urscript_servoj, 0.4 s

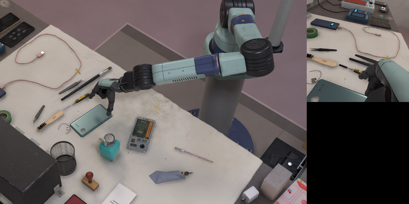R joints -84 69 -74 96 45 32 73, 571 280 78, 37 25 -90, 59 -81 2, 60, tips 15 -5 124, 15 97 126, 6 44 74, -10 40 66, -21 39 60. Camera 590 1421 1574, -11 -60 -79, -99 12 5
servoj([-1.4682, 1.2046, -1.2939, 1.6838, 0.7937, 0.5509, 1.2667])
rq_move(94)
set_thumb([0.015, -0.005, 0.124])
set_index([0.015, 0.097, 0.126])
set_middle([0.006, 0.044, 0.074])
set_ring([-0.010, 0.040, 0.066])
set_little([-0.021, 0.039, 0.060])

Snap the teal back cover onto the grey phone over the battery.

servoj([-1.4119, 1.2584, -1.2545, 1.6162, 0.8107, 0.5383, 1.2899])
rq_move(95)
set_index([0.015, 0.099, 0.126])
